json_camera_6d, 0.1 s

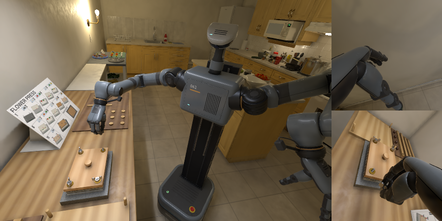R -341 105 810, -8 84 53, -21 51 -84, 8, tips 17 34 123, 25 60 125, 6 57 125, -14 43 57. L 409 263 459, -8 84 53, -42 -51 75, 96, tips 17 13 122, 29 -106 123, 6 -107 125, -18 -107 121. Camera 1548, 8 -85 -53
{"right": {"position": [-0.341, 0.105, 0.810], "rotation": [0.975, 0.176, -0.135, -0.207, 0.509, -0.835], "gripper": 0.008, "thumb": [0.017, 0.034, 0.123], "index": [0.025, 0.060, 0.125], "middle": [0.006, 0.057, 0.125], "ring": [-0.014, 0.043, 0.057]}, "left": {"position": [0.409, 0.263, 0.459], "rotation": [-0.905, 0.167, -0.391, -0.419, -0.512, 0.750], "gripper": 0.096, "thumb": [0.017, 0.013, 0.122], "index": [0.029, -0.106, 0.123], "middle": [0.006, -0.107, 0.125], "ring": [-0.018, -0.107, 0.121]}}

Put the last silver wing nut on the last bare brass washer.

{"right": {"position": [-0.320, 0.129, 0.762], "rotation": [0.997, 0.071, 0.033, -0.009, 0.525, -0.851], "gripper": 0.000, "thumb": [0.018, 0.045, 0.120], "index": [0.024, 0.054, 0.123], "middle": [0.006, 0.052, 0.122], "ring": [-0.013, 0.042, 0.057]}, "left": {"position": [0.409, 0.263, 0.459], "rotation": [-0.905, 0.167, -0.392, -0.419, -0.513, 0.749], "gripper": 0.096, "thumb": [0.017, 0.013, 0.122], "index": [0.029, -0.106, 0.123], "middle": [0.006, -0.107, 0.125], "ring": [-0.018, -0.107, 0.121]}}
